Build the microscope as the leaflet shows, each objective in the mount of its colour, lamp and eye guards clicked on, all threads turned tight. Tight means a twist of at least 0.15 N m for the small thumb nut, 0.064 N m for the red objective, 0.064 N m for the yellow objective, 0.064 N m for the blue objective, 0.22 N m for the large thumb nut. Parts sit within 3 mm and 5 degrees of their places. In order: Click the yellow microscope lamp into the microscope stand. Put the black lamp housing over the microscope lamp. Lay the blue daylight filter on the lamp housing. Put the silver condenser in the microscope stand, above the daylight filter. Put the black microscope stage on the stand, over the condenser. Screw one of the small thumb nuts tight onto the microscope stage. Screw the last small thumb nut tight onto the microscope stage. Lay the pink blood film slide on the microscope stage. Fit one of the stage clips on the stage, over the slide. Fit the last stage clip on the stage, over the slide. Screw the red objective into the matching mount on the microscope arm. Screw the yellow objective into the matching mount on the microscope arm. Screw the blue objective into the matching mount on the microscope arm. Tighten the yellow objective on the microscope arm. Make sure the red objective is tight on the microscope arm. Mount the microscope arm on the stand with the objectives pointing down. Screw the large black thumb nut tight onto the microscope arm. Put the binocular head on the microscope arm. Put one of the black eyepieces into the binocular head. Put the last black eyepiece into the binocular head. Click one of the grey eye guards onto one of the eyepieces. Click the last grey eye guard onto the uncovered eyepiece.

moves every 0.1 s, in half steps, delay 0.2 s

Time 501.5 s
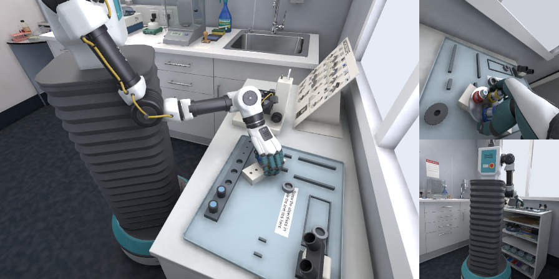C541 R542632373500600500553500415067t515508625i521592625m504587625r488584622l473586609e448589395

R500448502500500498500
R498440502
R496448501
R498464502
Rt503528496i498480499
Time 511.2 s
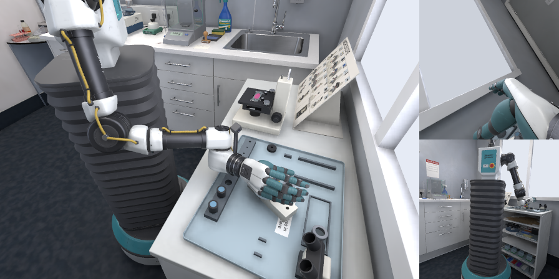C541 R547608336596512473482452414096t515490624i521603625m504603625r488604622l472602603e431590370

R466510540528544484500
R466510546526542485500
R465508552526542489500
R466506558525544491500
R467502566525544491500
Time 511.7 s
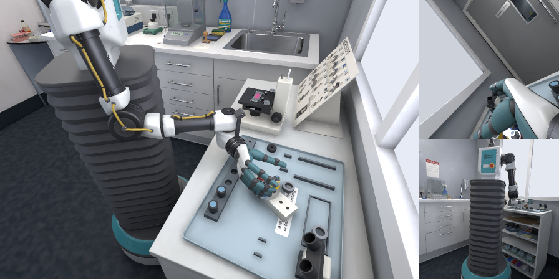C541 R537611344581510441444479420096t515490624i521603625m504603625r488604622l472602603e437592387

R466498572523544493500
R468494570521540497500
R482494546512526500500
hold
hold
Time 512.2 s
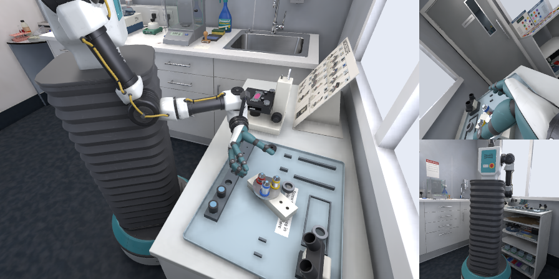C541 R528612360555520419418497443096t515490624i521603625m504603625r488604622l472602603e446590401

hold
hold
hold
R505508493500500498500
R513520480503502496500
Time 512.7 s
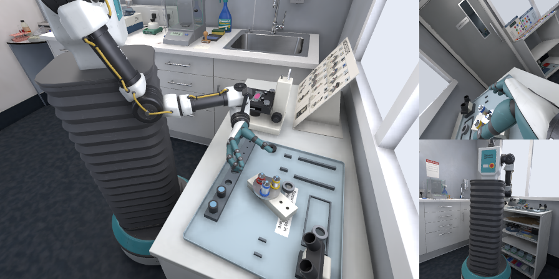C541 R528612360554521418417497445096t515490624i521603625m504603625r488604622l472602603e447590401

R522530469
R525534467500502498500
R525532467500502498500
R521526466502504498500
R518520470
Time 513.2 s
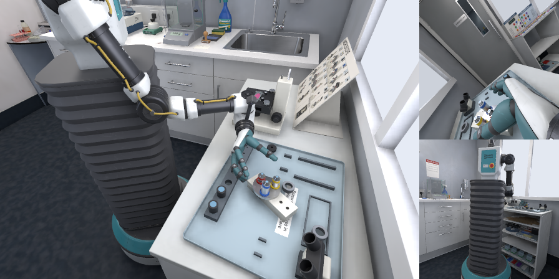C541 R532619354553520418416499446096t515490624i521603625m504603625r488604622l472602603e455586396

R516514474
R511508479
R506502485
R503500494
hold
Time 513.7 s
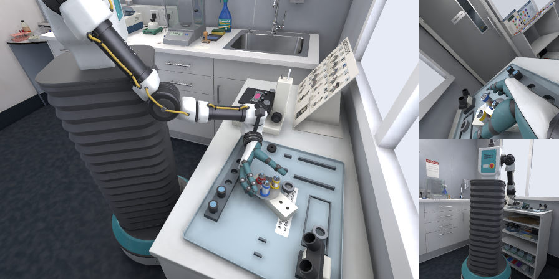C541 R537624347552521417415500447096t515490624i521603625m504603625r488604622l472602603e463582393

hold
hold
R498496502t500507501i500496501m500495500r500496500l500499501
hold
Rt500506500i500496500r500496500l500502499
R498494502498500498500t500504500i500497500m500495500r500495500
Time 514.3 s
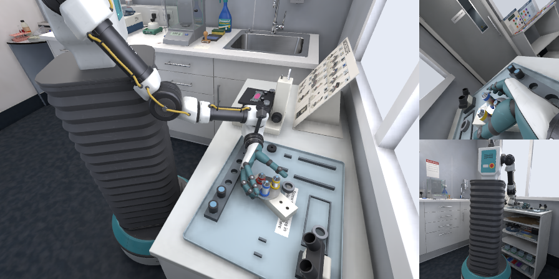C541 R537625346552521417415500447089t515496625i521600626m504599625r488601622l472602604e463582392

Rt500504500i500497500
R500496502t500505500i500497500m500495500r500495500
Ri500497500m500495500r500495500
Rt500504500i500497500m500495500r500495500
Rt500504500i500497500m500495500r500495500
